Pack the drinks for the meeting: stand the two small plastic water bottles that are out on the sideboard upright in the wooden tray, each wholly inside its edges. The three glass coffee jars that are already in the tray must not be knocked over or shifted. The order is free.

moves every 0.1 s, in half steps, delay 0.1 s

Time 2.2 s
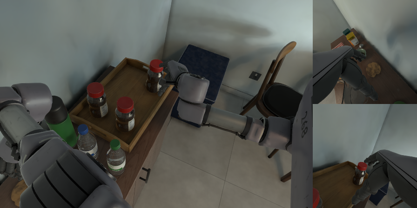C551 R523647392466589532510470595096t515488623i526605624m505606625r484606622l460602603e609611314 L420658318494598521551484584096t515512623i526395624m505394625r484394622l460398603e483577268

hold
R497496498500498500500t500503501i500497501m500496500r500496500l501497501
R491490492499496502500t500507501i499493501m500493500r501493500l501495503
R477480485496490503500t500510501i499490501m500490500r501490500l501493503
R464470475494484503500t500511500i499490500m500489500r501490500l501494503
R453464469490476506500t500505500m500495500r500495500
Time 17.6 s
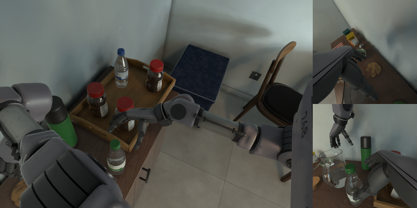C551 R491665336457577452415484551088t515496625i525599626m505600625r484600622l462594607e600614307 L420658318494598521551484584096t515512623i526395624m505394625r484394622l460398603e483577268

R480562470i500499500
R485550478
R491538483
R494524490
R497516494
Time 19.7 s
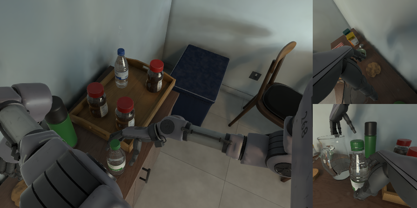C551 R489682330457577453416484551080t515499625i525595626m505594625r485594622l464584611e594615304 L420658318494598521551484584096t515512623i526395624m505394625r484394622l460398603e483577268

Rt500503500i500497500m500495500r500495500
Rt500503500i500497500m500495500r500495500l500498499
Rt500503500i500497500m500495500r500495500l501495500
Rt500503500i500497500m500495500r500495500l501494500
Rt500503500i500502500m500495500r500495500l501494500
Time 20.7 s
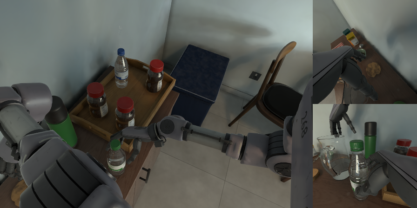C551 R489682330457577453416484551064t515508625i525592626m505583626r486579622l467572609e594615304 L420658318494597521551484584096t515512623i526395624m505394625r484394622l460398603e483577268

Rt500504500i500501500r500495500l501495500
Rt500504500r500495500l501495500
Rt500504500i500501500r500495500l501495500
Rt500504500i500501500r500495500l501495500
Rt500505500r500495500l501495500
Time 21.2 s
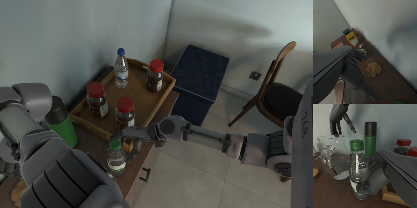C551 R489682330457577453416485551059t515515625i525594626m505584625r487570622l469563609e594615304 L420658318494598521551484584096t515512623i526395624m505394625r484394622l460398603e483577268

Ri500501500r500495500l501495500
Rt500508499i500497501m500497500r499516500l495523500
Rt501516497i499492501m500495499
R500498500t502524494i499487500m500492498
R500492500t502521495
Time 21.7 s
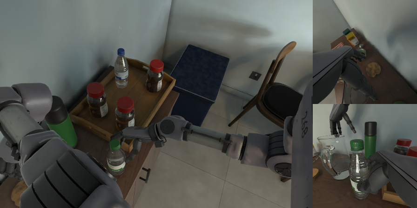C551 R489682330457577452415485551053t515519624i525592627m505584626r486579622l465578610e594615304 L420658318494598521551484584096t515512623i526395624m505394625r484394622l460398603e483577268

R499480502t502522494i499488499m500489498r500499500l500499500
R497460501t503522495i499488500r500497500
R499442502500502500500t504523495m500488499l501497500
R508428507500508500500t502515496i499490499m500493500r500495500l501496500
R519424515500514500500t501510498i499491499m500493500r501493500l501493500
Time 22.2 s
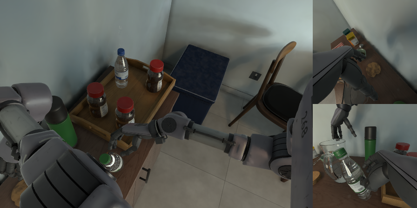C551 R489673330457577453416485552019t517541620i523579626m505572624r486581622l465581609e597614300 L420658318494598521551484584096t515512623i526395624m505394625r484394622l460398603e483577268

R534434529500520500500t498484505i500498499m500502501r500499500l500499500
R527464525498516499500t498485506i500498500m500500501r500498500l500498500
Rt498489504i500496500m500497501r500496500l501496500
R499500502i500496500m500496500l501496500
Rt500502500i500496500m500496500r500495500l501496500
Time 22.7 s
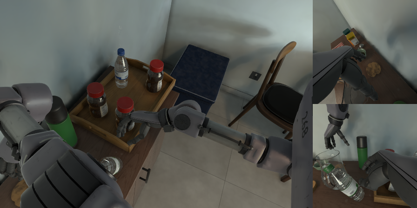C551 R494663335452577458422486561024t515531624i523573625m505569625r487575622l466576609e603612298 L421659318494598521551484584096t515512623i526395624m505394625r484394622l460398603e483577268

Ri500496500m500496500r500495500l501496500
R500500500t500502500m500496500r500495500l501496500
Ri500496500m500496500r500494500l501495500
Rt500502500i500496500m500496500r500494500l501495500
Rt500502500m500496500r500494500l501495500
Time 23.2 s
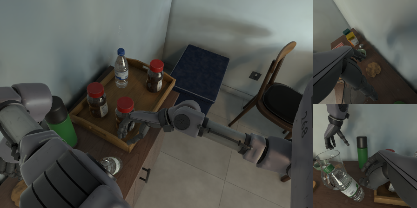C551 R494662335452577458422485561015t515534624i522567625m505563625r487567622l467569610e603612298 L420658318494598521551484584096t515512623i526395624m505394625r484394622l460398603e483577268

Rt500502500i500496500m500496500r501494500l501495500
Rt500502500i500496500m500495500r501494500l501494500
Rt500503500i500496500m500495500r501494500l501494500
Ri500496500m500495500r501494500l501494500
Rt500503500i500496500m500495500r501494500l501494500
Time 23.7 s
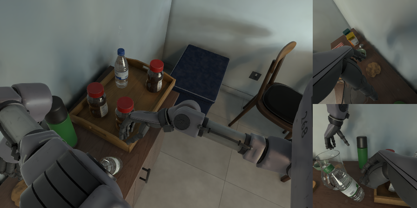C551 R494662335452577458422485561006t515537624i522560625m505556625r488558622l469560610e603612298 L420658318494598521551484584096t515512623i526395624m505394625r484394622l460398603e483577268

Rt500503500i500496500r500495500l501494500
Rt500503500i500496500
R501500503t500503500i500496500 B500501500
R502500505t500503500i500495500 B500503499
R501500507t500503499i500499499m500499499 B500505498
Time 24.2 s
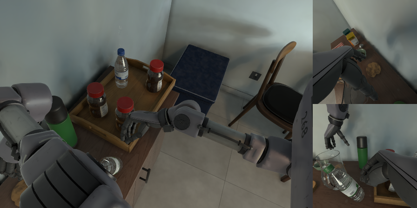C551 R494662335452577458422485561000t515541624i521554625m505551625r489551622l471553610e603612298 L420658318494597522551484584096t515512623i526395624m505394625r484394622l460398603e483577267

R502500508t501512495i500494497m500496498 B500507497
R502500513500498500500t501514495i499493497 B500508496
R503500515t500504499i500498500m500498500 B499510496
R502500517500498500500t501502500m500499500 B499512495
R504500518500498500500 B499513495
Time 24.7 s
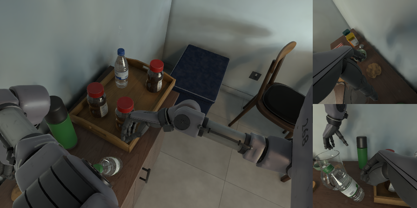C551 R494662335452577458422485561000t515544624i521553625m505551625r489551622l471553610e603612298 L420658317495597522552484584096t515512623i526395624m505394625r484394622l460398603e481577265

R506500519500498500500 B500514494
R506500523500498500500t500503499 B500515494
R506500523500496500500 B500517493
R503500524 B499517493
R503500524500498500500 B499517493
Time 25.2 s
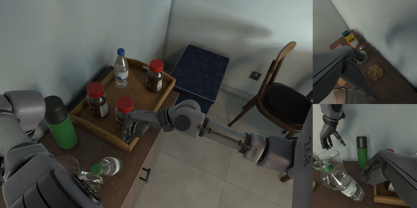C551 R494662335452577458422485561000t515543624i521554625m505551625r489551622l471553610e603612298 L418658312495598522554484583096t515512623i526395624m505394625r484394622l460398603e479577260

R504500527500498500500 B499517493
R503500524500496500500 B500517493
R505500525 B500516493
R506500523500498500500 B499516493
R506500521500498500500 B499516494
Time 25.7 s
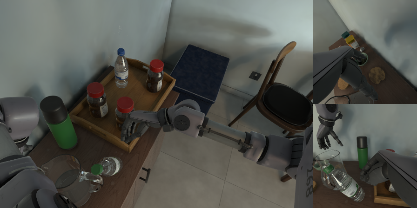C551 R494662335452577458422485561000t515543624i521554625m505551625r489551622l471553610e603611299 L416658308496597522556484581096t515512623i526395624m505394625r484394622l460398603e475577254

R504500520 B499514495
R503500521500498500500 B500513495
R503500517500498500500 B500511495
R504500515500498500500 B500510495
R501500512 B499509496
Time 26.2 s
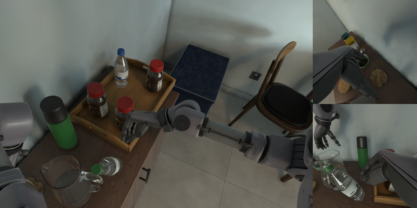C551 R494662335452577458422485561000t515543624i521554625m505551625r489551622l471553610e603610298 L414658304496598522558484580096t515512623i526395624m505394625r484394622l460398603e472577249

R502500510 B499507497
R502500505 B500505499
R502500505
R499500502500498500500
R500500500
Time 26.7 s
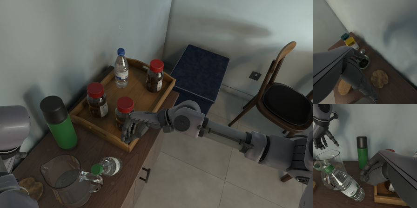C551 R494663335452577458423485562000t515543624i521554625m505551625r489551622l471553610e602610297 L413658303496598522558484580096t515512623i526395624m505394625r484394622l460398603e471577247

hold
hold
R498500499
R495498498503498499500t500492502i501508502m500509502r499510502l498509502
R494498495503496497500t499470503i503529503m500529503r497531503l495525502
R492498494506496496500t500454500i504538501m500540501r496542501l492539497
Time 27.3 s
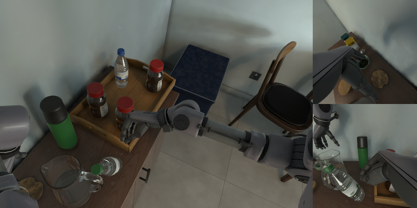C551 R493662335453577458422485560002t515539625i521558627m505555627r488557623l470558611e601610297 L414658303496598522558484580096t515512623i526395624m505394625r484394622l460398603e471577247

R491498496506494496500t500460498i503536498m500538498l493535494
R489496495506494496500i502521497m500524497l496520494
R489496495507492494500r499510497l498508497
R488498492507492494500
R488498492510492493500
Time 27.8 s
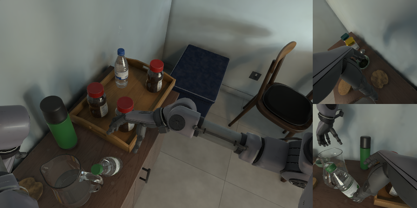C551 R491662333458581459418485556090t515494624i525599626m505600626r485596623l461597606e599611296 L413658303496598522558484580096t515512623i526395624m505394625r484394622l460398603e471577247

R488496492510490493500
R488496492511490494500
R488496492512490492500
R487496490512488492500
R484496491512488492500
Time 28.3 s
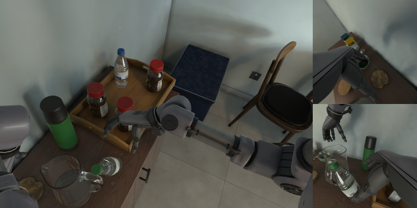C551 R489661332466587464413485547092t515493624i525600626m505600625r484600621l461598605e593614293 L414658303496597522558484580096t515512623i526395624m505394625r484394622l460398603e471577247

R485496493512488492500
R486498492512488492500
R486496492510488492500
R489496491510490492500
R488496492510492493500
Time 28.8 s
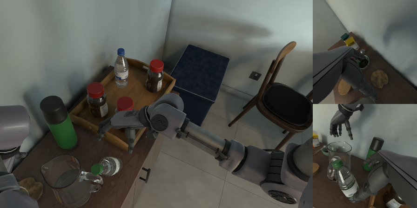C551 R485661330476592470408487536092t515493624i525600626m505600625r484600621l461598605e586616289 L413658303496598522558484580096t515512623i526395624m505394625r484394622l460398603e471577247

R488498492509492495500
R490498493507492494500
R492498494507494494500
R490498493506494496500
R490498493505494498500
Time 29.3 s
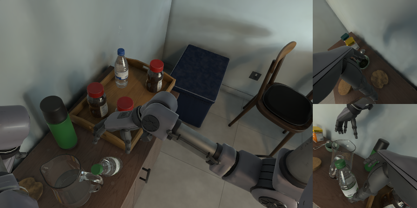C551 R483660328482595476405490529092t515493624i525600626m505600625r484600621l461598605e580617286 L413658303496598522558484580096t515512623i526395624m505394625r484394622l460398603e471577247

R494500495503496497500
R495500498503498497500
hold
R498498499
hold
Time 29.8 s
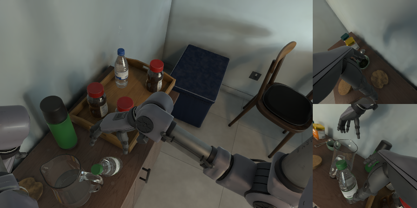C551 R481660327485597479404491525092t515493624i525600626m505600625r484600621l461598605e576617284 L413658303496598522558484580096t515512623i526395624m505394625r484394622l460398603e471577247

hold
R499510497
R499522493
R499542484
R497558479
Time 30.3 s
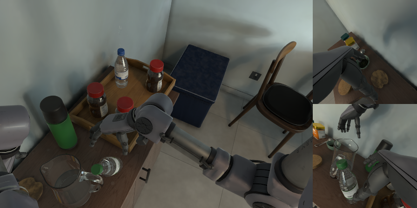C551 R481663326485597479404491525092t515493624i525600626m505600625r484600621l461598605e576617282 L413658303496598522558484580096t515512623i526395624m505394625r484394622l460398603e471577247

R495568473
R494568475
R495560478
R497546483
R498528490
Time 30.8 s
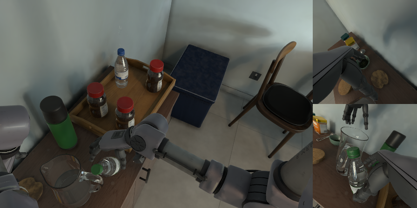C551 R480679320485597479404491525092t515493624i525600626m505600625r484600621l461598605e573617278 L413658303496598522558484580096t515512623i526395624m505394625r484394622l460398603e471577247

R499518493
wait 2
R500500500
hold
Rt500503500i500499500m500499500r500498500l500499501
Rt500506500i500496500m500495500r501494500l501496502
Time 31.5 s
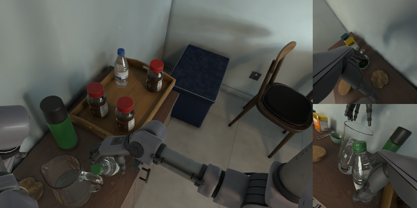C551 R479682319485597479404491525091t515493624i525600626m505600625r484600621l461598605e572617277 L413658303496598522558484580096t515512623i526395624m505394625r484394622l460398603e471577247

Ri500496500l501497501
Rt500505500i500496500m500495500r501494500
Rt500506500i500496500m500495500r501494500l501496501
Rt500506500i500496500m500495500r501494500l501496501
Rt500506500i500496500m500495500r501494500l501495501
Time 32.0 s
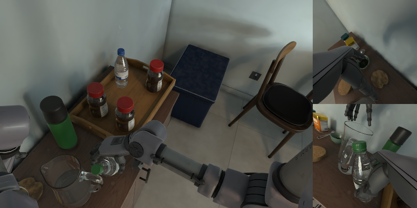C551 R479682319485597479404491525075t515503624i525593626m505593625r485591621l463589609e572617277 L413658303496598522558484580096t515512623i526395624m505394625r484394622l460398603e471577247

Rt500505500i500496500m500495500r500495500l501496500
Rt500505500i500496500m500495500r500495500l500499499
Rt500505500i500496500m500495500r500495500l500501499
Rt500505500i500496500m500495500r500495500l499503498
Rt500505500i500496500m500495500r500495500l499503498
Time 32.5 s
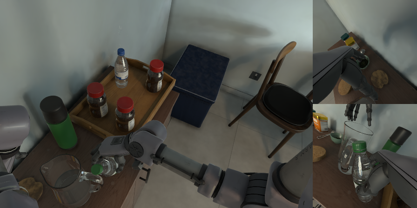C551 R479682319485597479404491525061t515510624i524587626m505586625r486583621l465580611e572617277 L413658303496598522558484580096t515512623i526395624m505394625r484394622l460398603e471577247

Rt500501500i500501500m500499500r500499500l499503498
Rt501510500i500496500m500498500l500501498
Rt501520498i499491500m500496499
Rt502525496i499487499m500493499
hold
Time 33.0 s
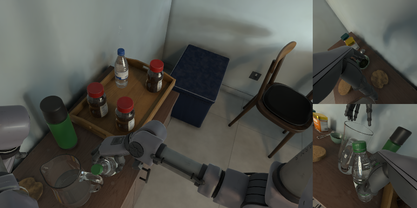C551 R479682319485597479404491525057t515513625i524586626m505585626r486581621l465580610e572617277 L413658303496598522558484580096t515512623i526395624m505394625r484394622l460398603e471577247

R500492500t501524496i499485499m500490499r500498500l500498500
R499480502m500490498
R499458502501502503500t502524496
R499438502500506504500t504524495
R505420504498516505500
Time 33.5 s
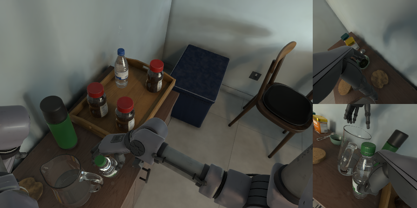C551 R479677319484597479404490526055t513514624i524585625m505584626r486579621l465579610e573617276 L413658303496598522558484580096t515512623i526395624m505394625r484394622l460398603e471577247

R513406510497524507500
R527410523497528507500
R543430540496532509500
R557456553498534510500
R566476559497536512500
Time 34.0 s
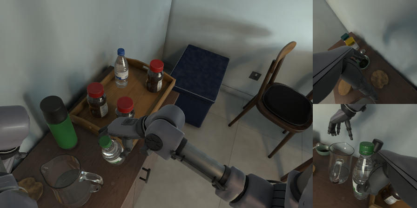C551 R487656326472594482415484551055t515514624i524585625m505584625r486579621l465579610e585615273 L413658303496598522558484580096t515512623i526395624m505394625r484394622l460398603e471577247

R569492560497538512500
R567498561497540512500
R559500558497540512500
R557500559497540512500
R551500563497538512500
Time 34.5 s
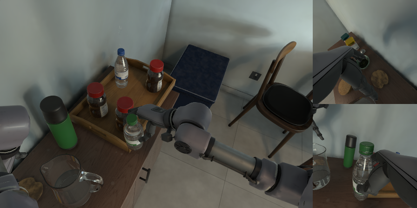C551 R502655340458590490437479575055t515514624i524585625m505584625r486579621l465579610e602611279 L414658303496598522558484580096t515512623i526395624m505394625r484394622l460398603e471577247

R545500565498538510500
R537498568498538510500
R530498569497540512500
R523500574499540513500
R516500575499540513500
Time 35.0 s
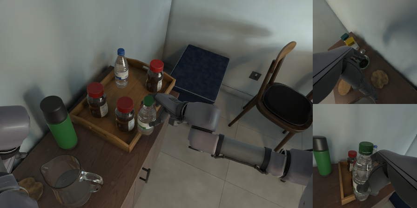C551 R512655357448585503468478592055t514514624i524585625m505584625r486579621l465579610e611606288 L413658303496597522558484580096t515512623i526395624m505394625r484394622l460398603e471577247

R507500576498540510500
R501498580497540512500
R493498583497540512500
R489500587497540512500
R484502589497540512500
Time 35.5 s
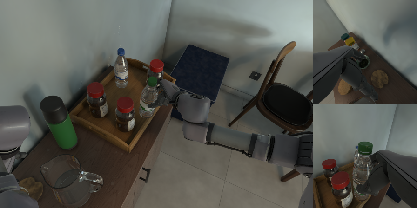C551 R512656378443580519503479598055t514514624i524585626m505584625r486579621l465579610e607608299 L414659303496597522558484580096t515512623i526395624m505394625r484394622l460398603e471577247

R482506593498540510500
R481520590498538510500
R482538582498534510500
R486562564499532508500
R491574540499526506500
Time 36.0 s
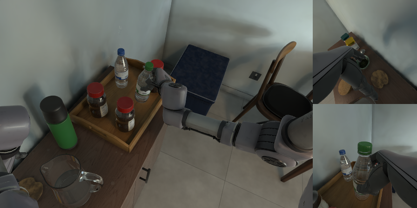C551 R508663403445575537539484591055t514514624i524585626m505584625r486579621l465579610e583612310 L413658303496597522558484580096t515512623i526395624m505394625r484394622l460398603e471577247

R494574517500516504500
R499562506499506502500
R500546500t505524496
R501534498
R500522500
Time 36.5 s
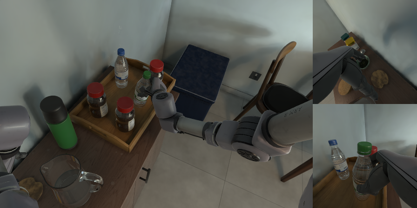C551 R507679405446574540545485588055t515514624i524585626m505583625r486579621l465579610e573613313 L414658303496598522558484580096t515512623i526395624m505394625r484394622l460398603e471577247

R501512503
hold
R504506495
Rt500524496
hold
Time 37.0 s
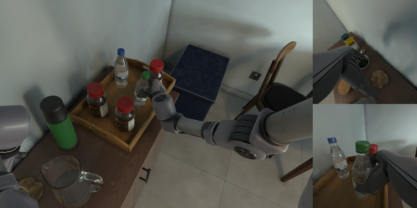C551 R507679405446574540545485588055t517514624i524585625m505583625r486579621l465579610e572613313 L413658303496597522558484580096t515512623i526395624m505394625r484394622l460398603e471577247

R502506496
R498506499496500494500
R494504504493500490500
R489504504492500488500
R489504504492500488500
Rt500524495m500493500
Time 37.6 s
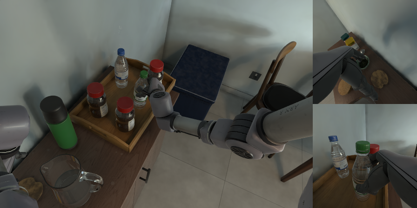C551 R505679406450578538544485589055t517514625i524585625m505583625r486579621l465579610e570613314 L413658303496597522558484580096t515512623i526395624m505394625r484394622l460398603e471577247

hold
hold
hold
R501506498t499518497i499489499m500493499
R503504497t500506500i500496500m500498500
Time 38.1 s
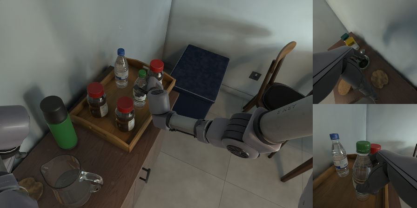C551 R504680406453580537544485589055t516514624i524585626m505584625r486579621l465579610e568613314 L413658303496597522558484580096t515512623i526395624m505394625r484394622l460398603e471577247

Rt500499500i500501500m500501500
Rr500501500l500501500
R503502497m500501500r500502500l500502500
R503498497t500499500i500501500m500501500
R506494496t500497500i500502500m500503500r500504500l499504500
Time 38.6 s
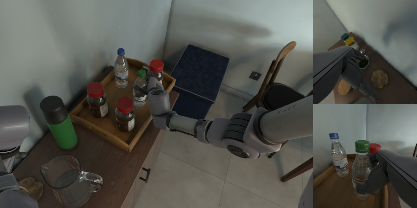C551 R505680406453580536544485589059t516512624i524588625m505585625r486580621l465580610e568613314 L413658303496597522558484580096t515512623i526395624m505394625r484394622l460398603e471577247

R509488495t499491500i501506500m500506500r499509500l499506500
R515476491t499489500i501510500m500509500r499512500l498508499
R523464488t499488500i501511500m500510500r499513500l498508498
R532450484t500489500i501510499m500511500r499511500l498509497
R540440481t500489499i501507499m500511500r499510500l498510496
